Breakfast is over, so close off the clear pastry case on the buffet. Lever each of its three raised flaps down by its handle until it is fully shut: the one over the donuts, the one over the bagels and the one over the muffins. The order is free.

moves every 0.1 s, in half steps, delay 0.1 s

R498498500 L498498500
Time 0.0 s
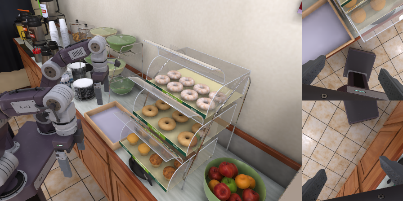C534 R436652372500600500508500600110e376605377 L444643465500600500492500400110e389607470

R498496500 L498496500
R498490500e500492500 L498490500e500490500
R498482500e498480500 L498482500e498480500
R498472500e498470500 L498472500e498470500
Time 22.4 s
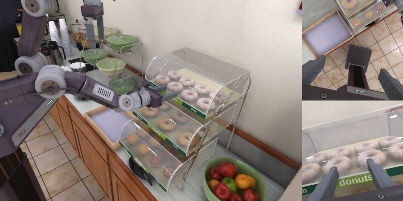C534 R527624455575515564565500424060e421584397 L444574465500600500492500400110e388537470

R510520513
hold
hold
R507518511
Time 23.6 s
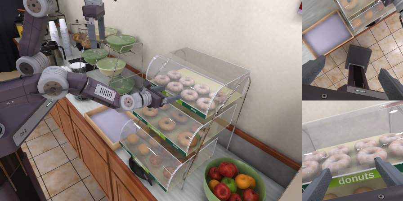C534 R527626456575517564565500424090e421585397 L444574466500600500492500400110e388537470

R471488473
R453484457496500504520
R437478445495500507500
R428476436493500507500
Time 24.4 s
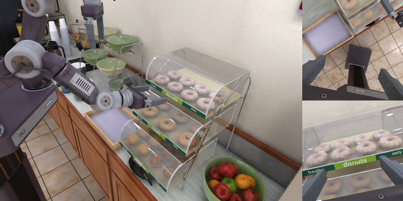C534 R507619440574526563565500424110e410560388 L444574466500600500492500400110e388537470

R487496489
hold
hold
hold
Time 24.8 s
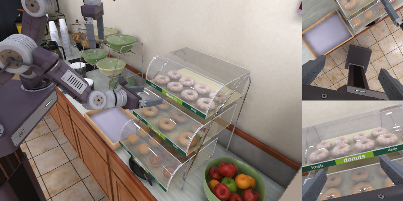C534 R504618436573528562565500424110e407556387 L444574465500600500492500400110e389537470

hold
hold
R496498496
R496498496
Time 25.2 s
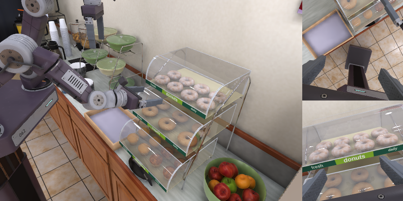C534 R504618436573528562565500424110e407556387 L444574465500600500492500400110e388537470

hold
hold
hold
hold
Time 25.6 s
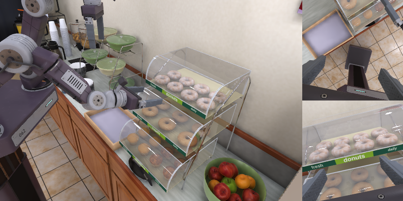C534 R503618436573528562565500424110e407556386 L444574465500600500492500400110e388537470

hold
hold
hold
hold
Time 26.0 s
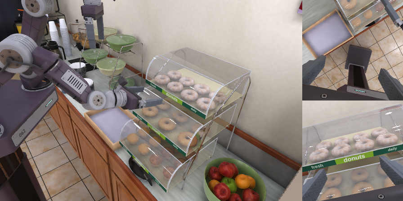C534 R503618436573528562565500424110e407556386 L444574465500600500492500400110e388537470

hold
hold
hold
hold
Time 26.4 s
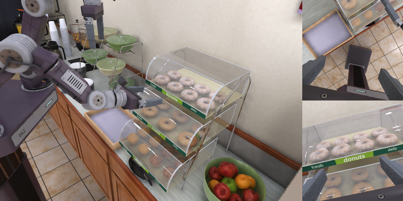C534 R503618436573528562565500424110e407556386 L444574465500600500492500400110e388537470

done
